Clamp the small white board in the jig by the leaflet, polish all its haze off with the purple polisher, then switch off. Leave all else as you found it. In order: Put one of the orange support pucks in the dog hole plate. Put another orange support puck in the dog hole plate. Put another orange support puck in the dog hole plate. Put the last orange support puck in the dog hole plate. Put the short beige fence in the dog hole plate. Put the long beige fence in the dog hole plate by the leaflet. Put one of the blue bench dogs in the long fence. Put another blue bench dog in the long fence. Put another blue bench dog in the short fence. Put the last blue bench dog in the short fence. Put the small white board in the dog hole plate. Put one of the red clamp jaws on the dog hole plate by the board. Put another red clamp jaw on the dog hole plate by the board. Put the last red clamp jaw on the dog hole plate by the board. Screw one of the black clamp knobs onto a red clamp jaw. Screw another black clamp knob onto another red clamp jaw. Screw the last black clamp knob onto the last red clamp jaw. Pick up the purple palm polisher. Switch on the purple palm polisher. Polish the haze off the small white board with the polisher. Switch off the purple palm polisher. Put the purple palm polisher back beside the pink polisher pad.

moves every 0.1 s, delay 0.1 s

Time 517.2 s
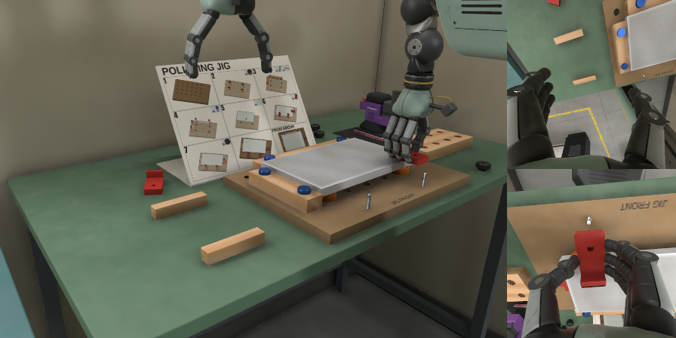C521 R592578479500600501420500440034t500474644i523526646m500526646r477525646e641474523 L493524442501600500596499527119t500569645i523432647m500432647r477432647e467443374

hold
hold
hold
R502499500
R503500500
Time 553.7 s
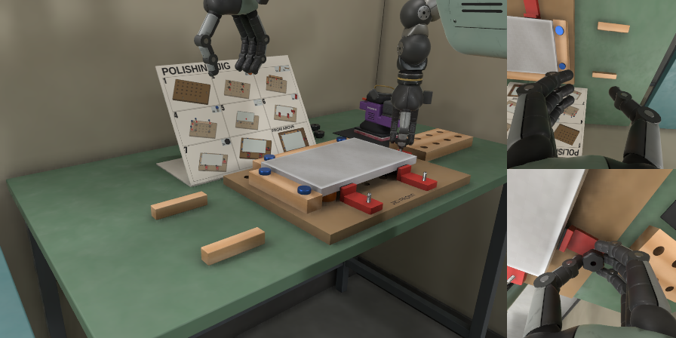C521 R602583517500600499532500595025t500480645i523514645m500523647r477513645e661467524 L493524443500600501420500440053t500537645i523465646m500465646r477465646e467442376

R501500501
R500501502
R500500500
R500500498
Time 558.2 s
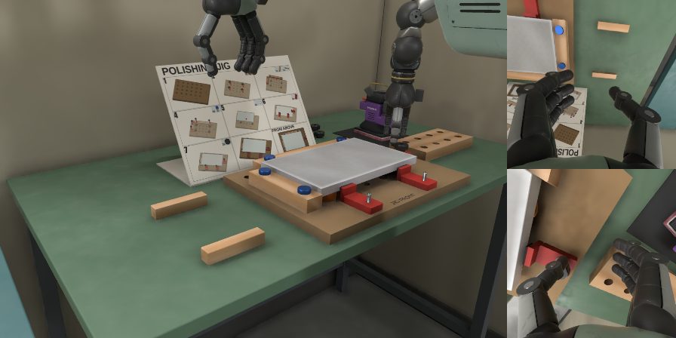C521 R604585534499600500533500595065t500459644i523540647m500541647r477540647e665467524 L493524443500600500420501439053t500537645i523465646m500465646r477465646e467442376

R523501486
R515500483
R506501483t500494501
R500501483t500493501
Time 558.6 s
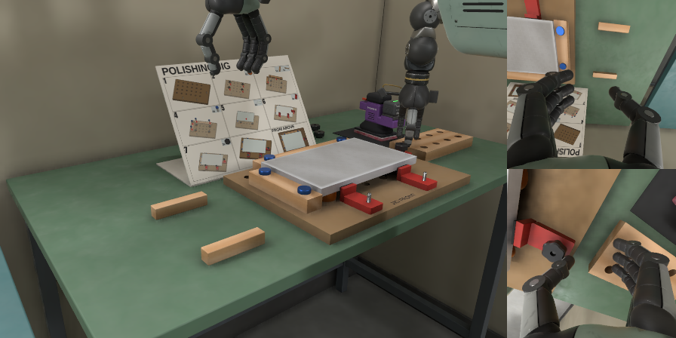C521 R611585529499600500532500595059t500464645i523540647m500541647r477540647e670467523 L494523443500600501420500440053t500537645i523465646m500465646r477465646e467442376

R493501484t500491501
R487500488t500490501
R483499492t500490500
R480499498t500492500
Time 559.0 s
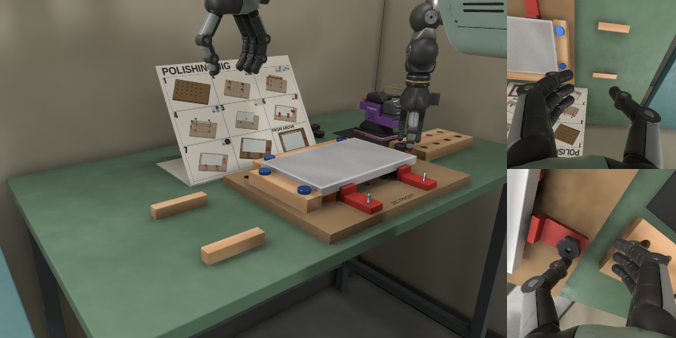C521 R608585523500600499530501595068t500456646i523540647m500541647r477540647e667468523 L494524443500600501420500440053t500537645i523465646m500465646r477465646e467442376

R481499504
R485499508t500500499
R491500512t500502500
R496500513t500504500
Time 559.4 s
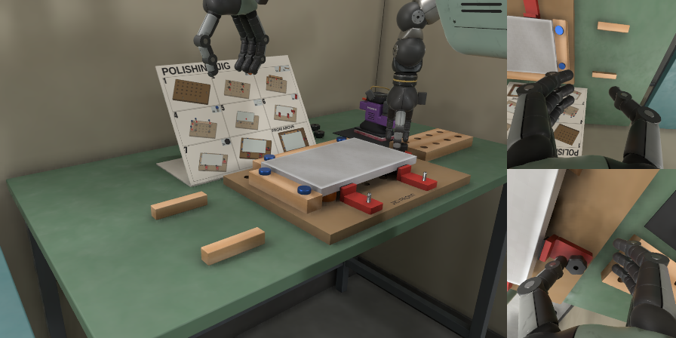C521 R601585527500600500531500595071t500452645i523540647m500541647r477540647e661468524 L493524443500600500420500440053t500537645i523465646m500465646r477465646e467442376

R502499513t500505500
R508499513t500506500
R513499510t500507500
R518500506t500508500
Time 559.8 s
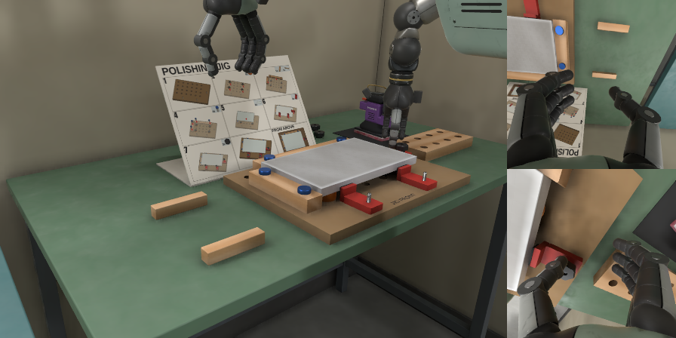C521 R602585532499600500531500595069t500454645i523540647m500541647r477540647e662468524 L493524443500600501420501440053t500537645i523465646m500465646r477465646e467442376

R522500500
R525501494t500505500e515496499
R520501487
R513500484t500496500
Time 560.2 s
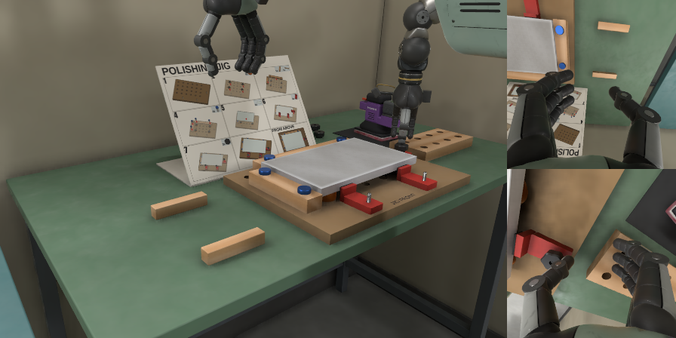C521 R610585531499600500532500595059t500465645i523540647m500541647r477540647e668467523 L494523443500600501420500440053t500537645i523465646m500465646r477465646e467442376

R506500483t500494500
R500500483t500492500
R493500485t500491500
R487500487t500490500
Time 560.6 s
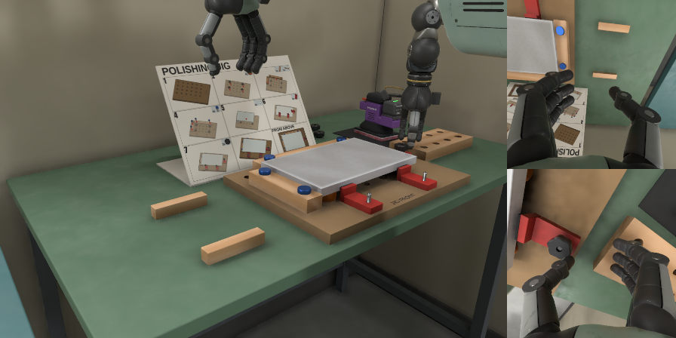C521 R611586525500600499531500595061t500462644i523540647m500541647r477540647e669467523 L494524443500600500420500440053t500537645i523465646m500465646r477465646e467442376

R483499492t500490500
R479499498t500491501
R481499504t500496500
R485499508
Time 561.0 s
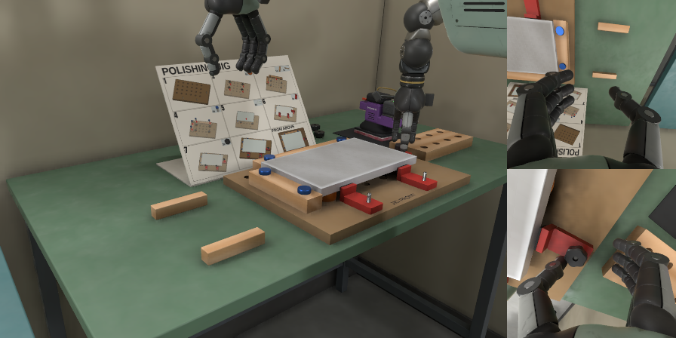C521 R603585524500600499530501595072t500451645i523540647m500541647r477540647e663468524 L493524443500600501420500440053t500537645i523465646m500465646r477465646e467442376

R491499512t500502500
R497499513t500504500
R503499513t500505500
R507499512t500506500
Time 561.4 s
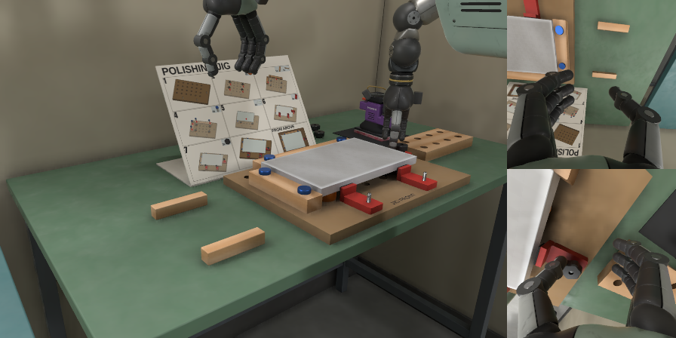C521 R600585530500600499531501595072t500452645i523540647m500541647r477540647e660468524 L493524443500600501420500440053t500537645i523465646m500465646r477465646e467442376

R507500508t500507500
Rt500508500
Rt500507500
Rt500506500
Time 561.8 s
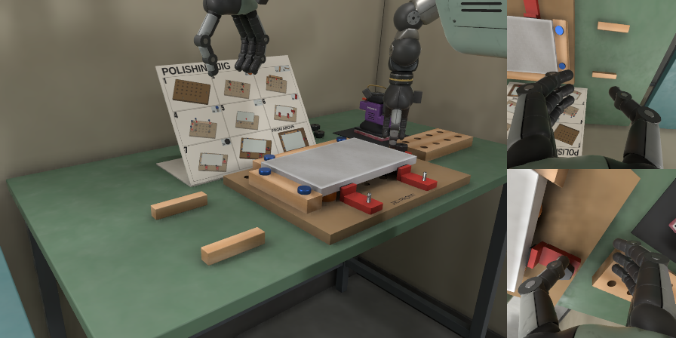C521 R601585532499600500531501595066t500457645i523540647m500541647r477540647e661468524 L493524443500600501420500440053t500537645i523465646m500465646r477465646e467442376

Rt500505500
hold
R509500501
R517500504t500502500
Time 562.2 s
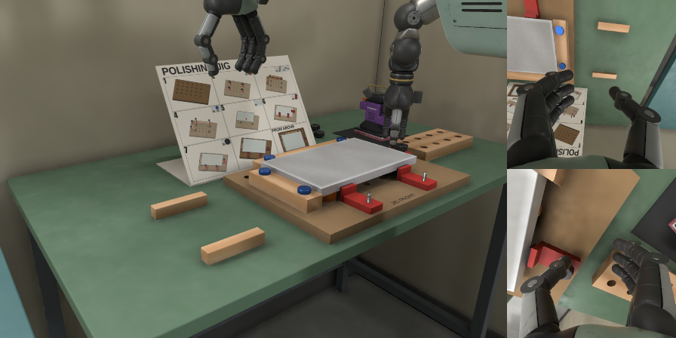C521 R603585533499600500532500595063t500461645i523540647m500541647r477540647e662468524 L493524443500600501420501440053t500537645i523465646m500465646r477465646e467442376

R522500502500499499500t500501500
R522500496t500498500
R518500491
R514500487t500495500
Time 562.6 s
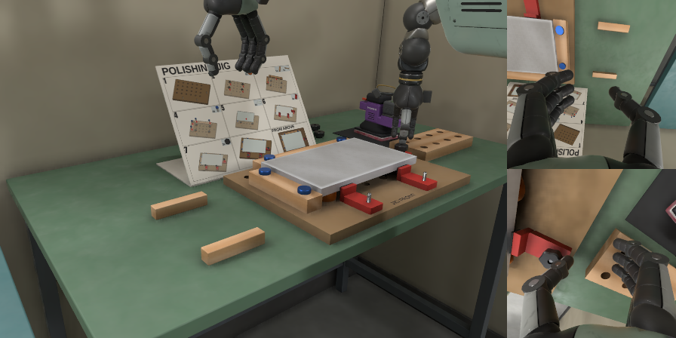C521 R611586532500600500531500595061t500462645i523540647m500541647r477540647e668467523 L494524443500600501420500440053t500537645i523465646m500465646r477465646e467442376

R508500484t500494500
R503500484
R497500486
R491500487
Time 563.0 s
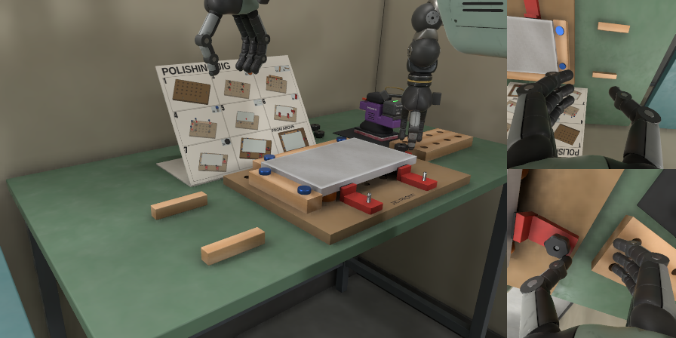C521 R611586526500600500531500595064t500460645i523540647m500541647r477540647e670468523 L494524443500600501420500440053t500537645i523465646m500465646r477465646e467442376

R486499490t500496500
R483499495e482498503
R481499502
R482499508
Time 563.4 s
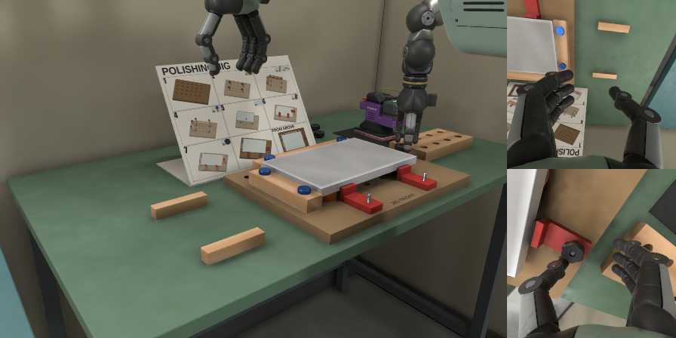C521 R605586524500600499530500595071t500453645i523540647m500541647r477540647e664467524 L493524443500600501420500440053t500537645i523465646m500465646r477465646e467442376

R486499513
R492499516t500505501
R500499516t500507501
R507499515t500508501
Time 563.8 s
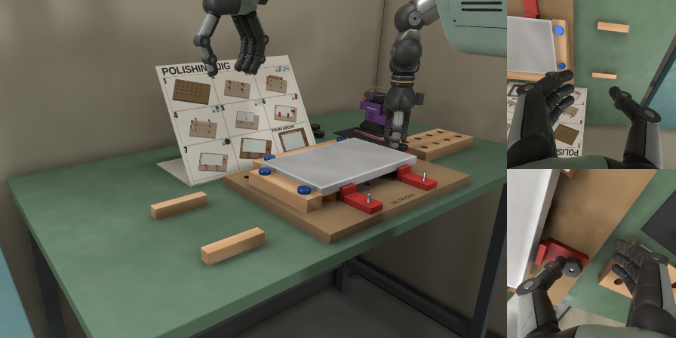C521 R601586529500600499530501595073t500450645i523540647m500541647r477540647e660468524 L493524443500600501420501440053t500537645i523465646m500465646r477465646e467442376

R513499513t500510500
R519500509t500511500
R524501503t500511499
R528501495t500509499
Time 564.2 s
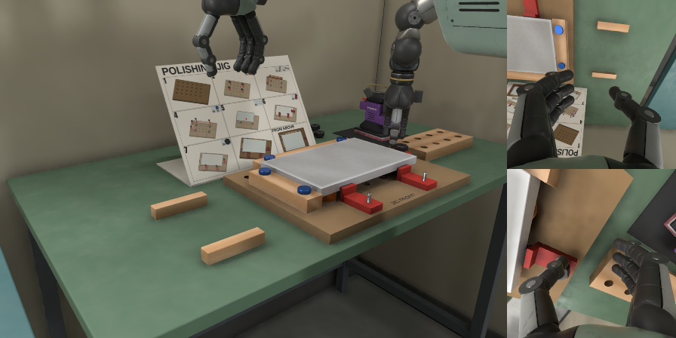C521 R605585534500600500532500595062t500461645i523540647m500541647r477540647e664467524 L492524443500600500420501439053t500537645i523465646m500465646r477465646e467442376

R523501489
R515500487t500499500
R506500486t500496501
R500500486t500494501
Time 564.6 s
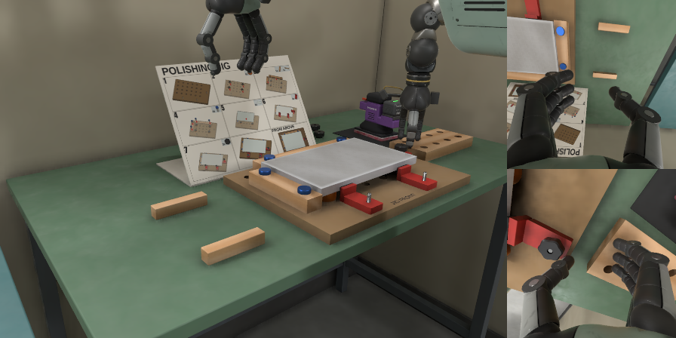C521 R612586528500600500531500595061t500462645i523540647m500541647r477540647e670467523 L494523443500600501420500440053t500537645i523465646m500465646r477465646e467442376

R495500487
R491499487t500495500
R487499491t500496500
R484499496t500496500
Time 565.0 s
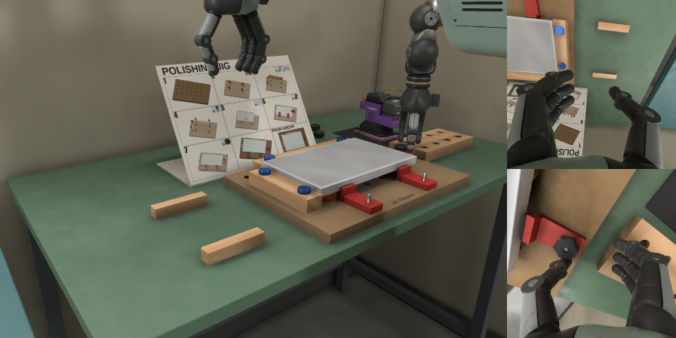C521 R609586524501600500530500595065t500458645i523540647m500541647r477540647e667468523 L494524443500600500420500440053t500537645i523465646m500465646r477465646e467442376

R482499502
R483499508
R487499513
R492499516t500504499
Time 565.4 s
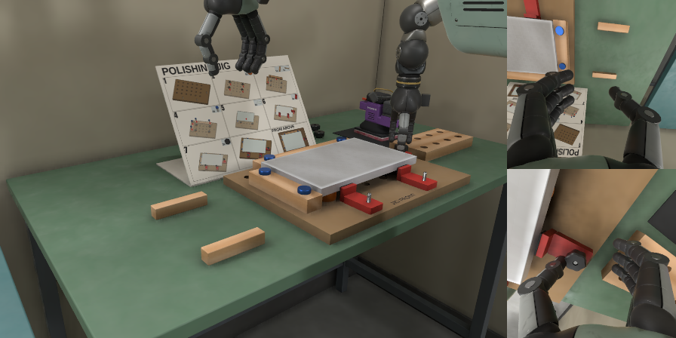C521 R602586527500600499530501595072t500451645i523540647m500541647r477540647e661468524 L493524443500600501420501440053t500537645i523465646m500465646r477465646e467442376

R500499516t500506499
R507499516t500503500
R506499511t500502500
R502500502t500510500i500496499m500496499r500496499
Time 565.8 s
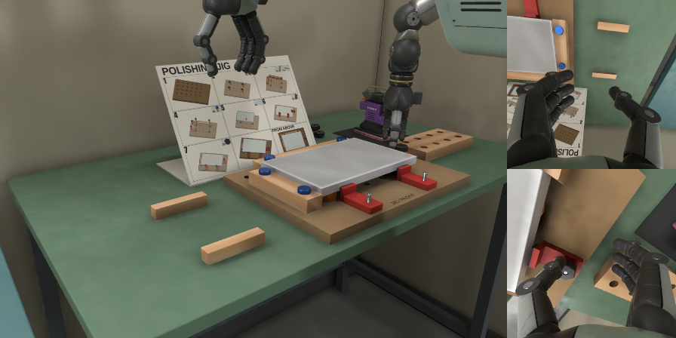C521 R601586532500600500531500595073t500450645i523540647m500541647r477540647e661468524 L493524443500600501420500440053t500537645i523465646m500465646r477465646e467442376

R497500492t500518499i500492499m500492499r500492499
R494500483t500528496i500487498m500487498r500487498
R497500477t500524496i500487499m500487499r500487499
R502499476t500525494i500484498m500484498r500484498
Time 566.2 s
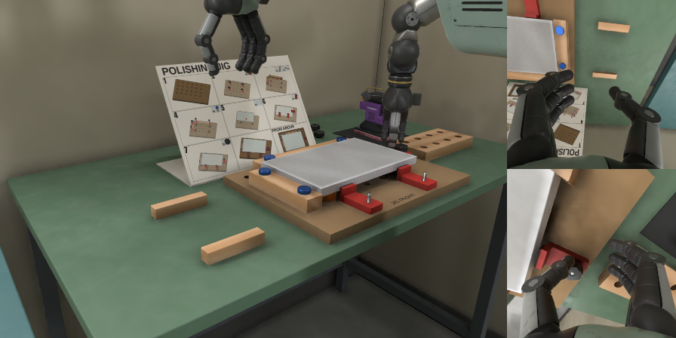C521 R599586525500600500531500595035t500476642i523528645m500528645r477528645e659469524 L493524443500600501420500440053t500537645i523465646m500465646r477465646e467442376

R509499477t500515496i500487498m500487498r500487498
R516499481t500513496i500489498m500488498r500489498
R519499488t500489504i500506502m500505502r500506502
Rt500486505m500509503r500509503
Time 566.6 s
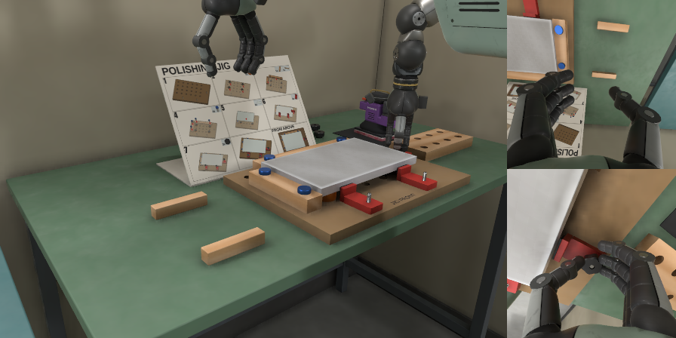C521 R602586518500600500531500595029t500477643i523520645m500524646r477521645e662469524 L493524443500600501420501439053t500537645i523465646m500465646r477465646e467442375

R511501498500500499500t500485505m500507502r500510503
Rt500490503r500504501
Rt500499500m500501500
R499500500t500505499i500499501m500498500r500497500
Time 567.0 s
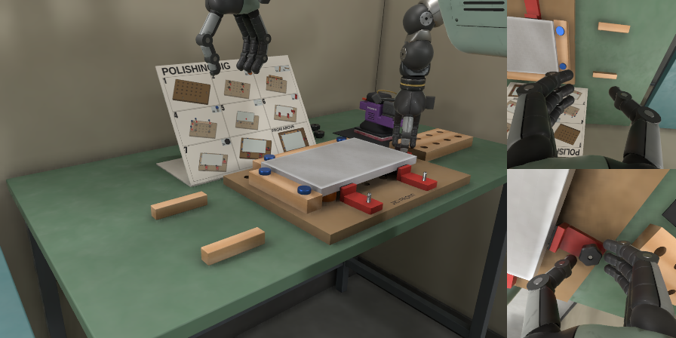C521 R604586518500600500531500595043t500467646i523527646m500528647r477527647e663469524 L494524444500600500420500440053t500537645i523465646m500465646r477465646e467442376

Rt500510499i500495501m500494500r500493500
Rt500512499i500491500m500490500r500490500
Rt500513500i500489500m500488500r500489500
Rt500505500i500495500m500495500r500499500
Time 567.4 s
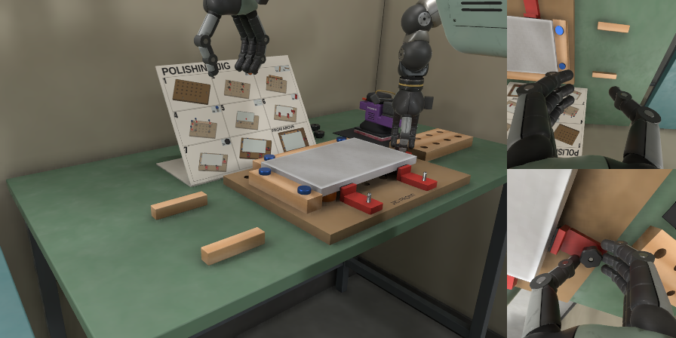C521 R603586518500600500531500595029t500476646i523518647m500522648r477518647e663469524 L493524443500600501420500440053t500537645i523465646m500465646r477465646e467442376

Rt500510496i500498498m500496498r500498498
Rt500519492i500495497m500491496r500494497
Rt500528486i500490495m500485494r500488495
Rt500526487r500490496
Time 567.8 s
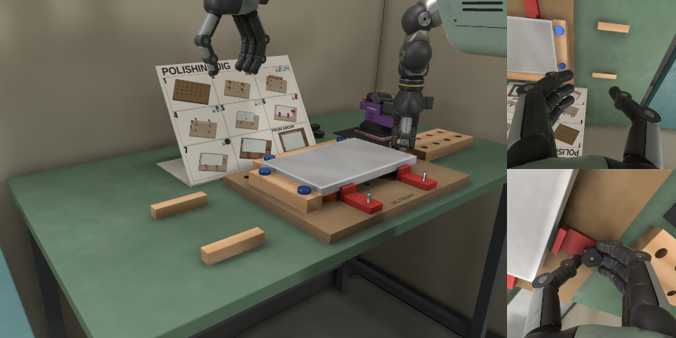C521 R603586518500600500531500595027t500478645i523514645m500523647r477513644e662469524 L493524443500600501420501440053t500537645i523465646m500465646r477465646e467442376

Rt500527488i500491497m500481494r500491497
Rt500526488r500496499
hold
Ri500491497
Rm500480493
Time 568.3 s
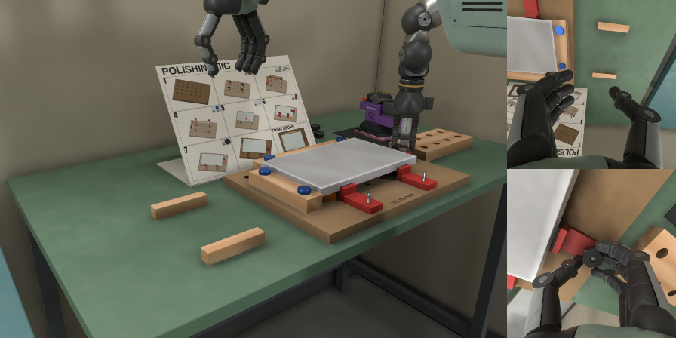C521 R603587517500600500531500595026t500479644i523514645m500523647r477505642e662469524 L493524443500600501420501440053t500537645i523465646m500465646r477465646e467442376

hold
R502498502500505500500
R502498502500525501500e502501500
R502498503500544501500
R502498503500553500500
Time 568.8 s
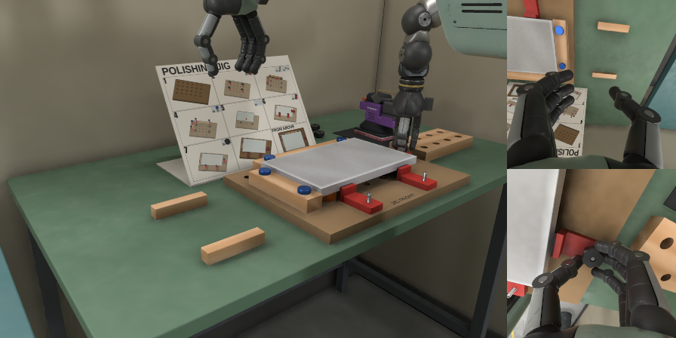C521 R603587517500600500560500580026t500479644i523514644m500522647r477505642e663471524 L493524443500600501420501440053t500537645i523465646m500465646r477465646e467443376

R503498503500555500500
R504498504500555500500
R504498504500555500500
R505498503501555500500
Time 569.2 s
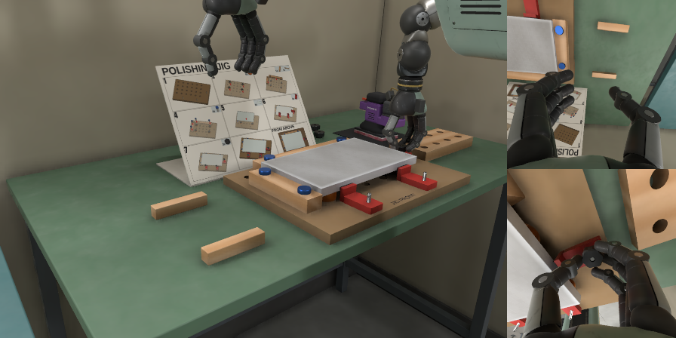C521 R602587517500600499599500512026t500479645i523513644m500522647r477505642e665476523 L493524443500600501420501440053t500537645i523465646m500465646r477465646e467443376

R506498503501555500500e506508498
R506498503500556500500e507507498
R507498502500556500500e507507498
R508498502501555500500e506508498
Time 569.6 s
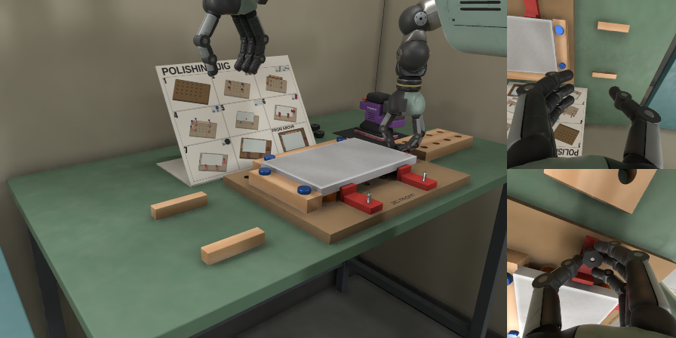C521 R602587518499600499570500429026t500479645i523513644m500522647r477505642e667479523 L493524443500600500420501440053t500537645i523465646m500465646r477465646e467442376

R508498501500554500500e506508498
R508498500500554500500e505508498
R508498499500555499500e505509498
R508498499500556499500e505508498
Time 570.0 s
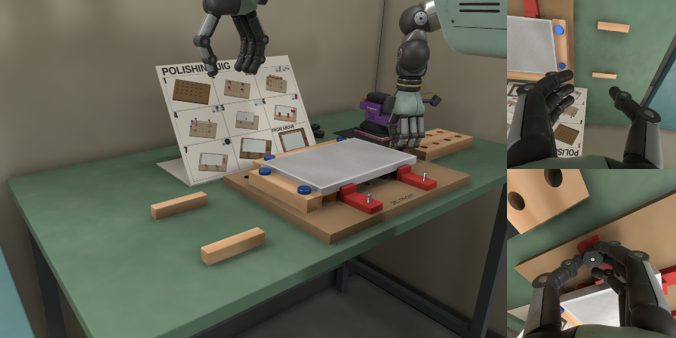C521 R602587519499600500508500400026t500479645i523513644m500522647r477505642e669483522 L493524444500600500420500440053t500537645i523465646m500465646r477465646e467442376

R508498498500555499500e504508498
R508498497500554500500e503506498
R507498496500554500500e501499500
R503498497500555500500t500523490i500496499m500475491r500498500e498498501
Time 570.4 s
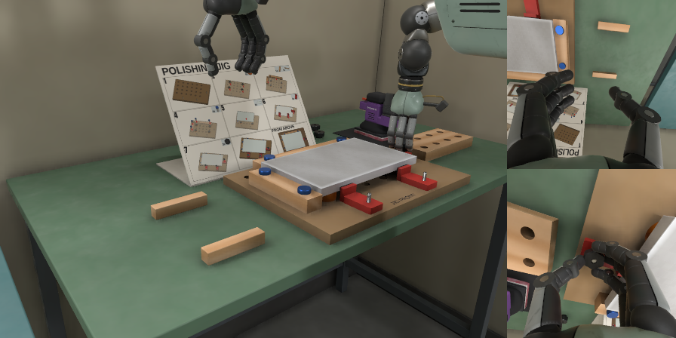C521 R603586519499600500426500433024t500483643i523508643m500525647r477506642e671485521 L493524443500600501420500440053t500537645i523465646m500465646r477465646e467442376

R502498497499554500500t500522490m500473490r500496499
R502498497499555500500e499501500
R501498498500555500500e498497501
R501498499500554500500
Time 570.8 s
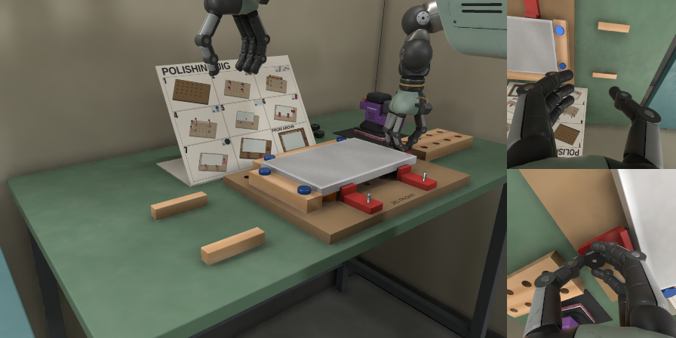C521 R604586518500600500400500508024t500483644i523508643m500525647r477505642e671485521 L493524443500600501420500440053t500537645i523465646m500465646r477465646e467442376

R501498499500553500500t500519492i500499500m500473491r500498499e500504499
R501498500500555500500t500514495i500502501m500476492r500499500e498497501
R501498501501554500500t500517493i500500501m500474491r500498499e496495502
R501498501501555500500t500519491m500473490r500497498
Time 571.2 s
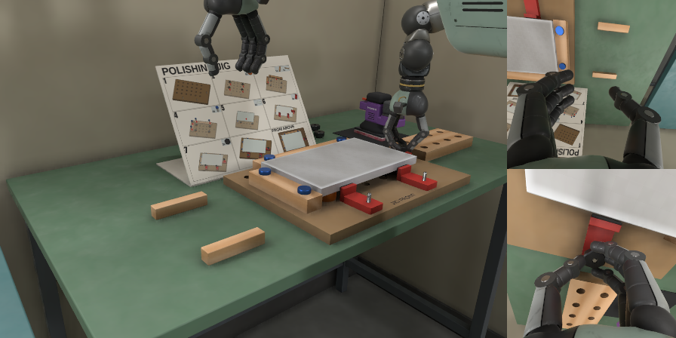C521 R604586518500600500436500577024t500483644i523508644m500524647r477504642e671485521 L493524443500600501420500440053t500537645i523465646m500465646r477465646e467442376

R501499501500550500500t500522489i500497499r500498499
R501499502500531500500t500522490i500498499m500473490
R501500500500495500500
Ri500501500m500472489
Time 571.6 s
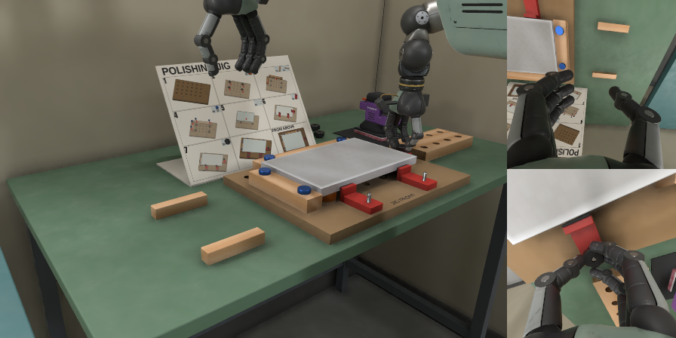C521 R603586517500600500459500591024t500483644i523508644m500524647r477503641e671487521 L493524443500600501420501440053t500537645i523465646m500465646r477465646e467442376

R501499500
Ri500498499
hold
Rt500518492m500479493
Rt500507498i500499500m500491498
Rt500499500i500501500m500500501
Rm500501500r500501500
Rt500499500i500502500r500502500
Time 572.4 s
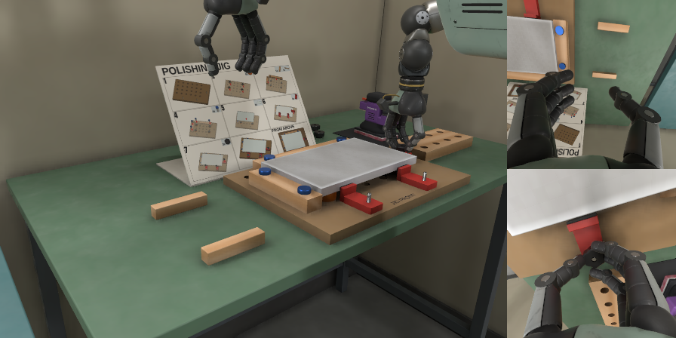C521 R603586517500600500455500589028t500481645i523509644m500526648r477503641e671487521 L493524443500600501420500440053t500537645i523465646m500465646r477465646e467442376

Rm500501499
Rt500498499i500504500m500502499r500504500
Rt500494499i500511501m500506499r500511502
Rt500489500i500519502m500507500r500519504
Ri500518502m500504499r500518504
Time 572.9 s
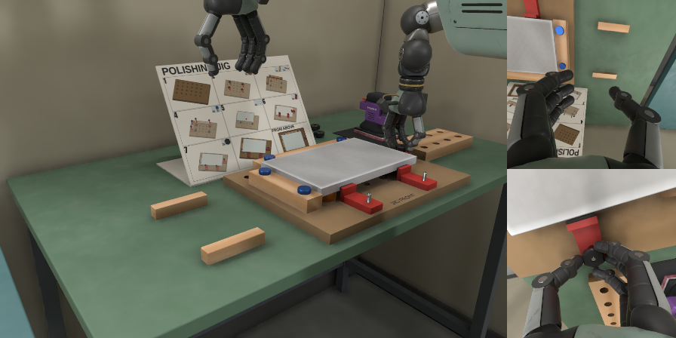C521 R603586518500600500455500589037t500476644i523518645m500531647r477513643e671487521 L493524443500600501420500440053t500537645i523465646m500465646r477465646e467442376

Rt500495501i500510502m500501500r500514504
Ri500503501m500498500r500508502
R501498499i500499501m500497500
R501487499m500496500e500490502
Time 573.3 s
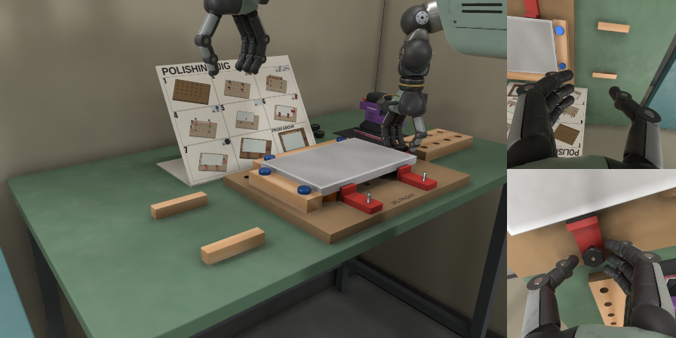C521 R604586517500600500455500589042t500471645i523528647m500530647r477526646e671487521 L493524443500600501420500440053t500537645i523465646m500465646r477465646e467442376

R501474499e499475505
R501471499e498471505
R501477499e499476503
R501485500e497483502
